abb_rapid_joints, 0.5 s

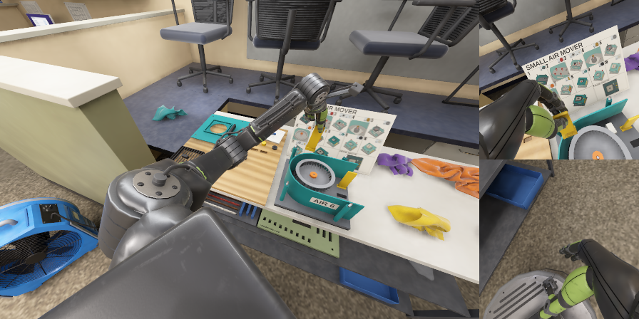R joints -31 14 0 63 85 -17 0, 141 -260 500, 16 70 -69, 54 -65 -53, 96, tips 15 -12 123, 21 106 124, 4 106 125, -13 107 122, -28 104 102. L joints 55 29 -25 86 27 -90 54, 640 262 1053, 17 -28 -94, -86 -50 0, 2, tips 15 -38 124, 23 -54 125, 6 -55 125, -10 -43 56, -22 -42 51. Torso joints 455. Base. Head 50 47. Camera 72 62 1424, 44 53 -73, 77 -64 0
T_ROB_R: MoveAbsJ [-30.9,13.8,0.5,62.9,84.7,-17.2,0.3], vmax, fine, tool0;
T_ROB_R: g_MoveTo 96.0;
T_ROB_R: Set_thumb [15.0,-12.1,123.0];
T_ROB_R: Set_index [21.1,105.7,124.2];
T_ROB_R: Set_middle [4.0,106.4,125.3];
T_ROB_R: Set_ring [-12.5,106.8,121.6];
T_ROB_R: Set_little [-28.1,104.4,102.2];
T_ROB_L: MoveAbsJ [55.4,28.5,-24.5,86.1,27.4,-90.1,54.4], vmax, fine, tool0;
T_ROB_L: g_MoveTo 1.7;
T_ROB_L: Set_thumb [14.9,-37.8,124.1];
T_ROB_L: Set_index [23.4,-54.3,125.5];
T_ROB_L: Set_middle [6.0,-54.7,125.2];
T_ROB_L: Set_ring [-10.0,-42.5,55.9];
T_ROB_L: Set_little [-21.9,-42.2,50.9];
Set_torso [455.1];
Set_base [0.0,0.0,0.0];
Set_head [50.3,46.6];

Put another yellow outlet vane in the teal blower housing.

T_ROB_R: MoveAbsJ [-31.1,13.9,0.4,63.2,84.4,-17.1,0.7], vmax, fine, tool0;
T_ROB_R: Set_thumb [14.9,-12.0,123.1];
T_ROB_R: Set_index [21.1,105.6,124.3];
T_ROB_R: Set_middle [3.9,106.3,125.3];
T_ROB_R: Set_ring [-12.6,106.7,121.6];
T_ROB_R: Set_little [-28.2,104.3,102.2];
T_ROB_L: MoveAbsJ [59.8,14.9,-33.4,80.3,18.4,-91.3,63.7], vmax, fine, tool0;
T_ROB_L: g_MoveTo 0.0;
T_ROB_L: Set_thumb [16.1,-48.1,121.0];
T_ROB_L: Set_index [22.3,-48.9,123.6];
T_ROB_L: Set_middle [5.4,-49.1,122.2];
T_ROB_L: Set_ring [-10.5,-42.1,56.4];
T_ROB_L: Set_little [-21.6,-42.2,50.9];
Set_base [0.1,0.1,0.0];
